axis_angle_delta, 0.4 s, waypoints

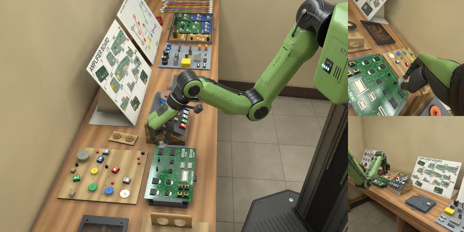R 593 -156 117, 0 0 -100, 100 -1 0, 5, tips 15 33 124, 16 60 125, 7 45 63, -10 43 56. Base. Camera 793 620 894, -23 -73 -64, -95 32 -2

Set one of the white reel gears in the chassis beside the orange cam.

position: 0.0 0.0 0.0; rotation: 0.74 0.07 0.66 0.1; gripper: 0.0; thumb: 0.1 0.6 -0.2; index: 0.1 -0.6 -0.2; middle: 0.0 0.0 0.1; ring: 0.0 -0.1 0.1
base: -2.9 0.0 -0.4
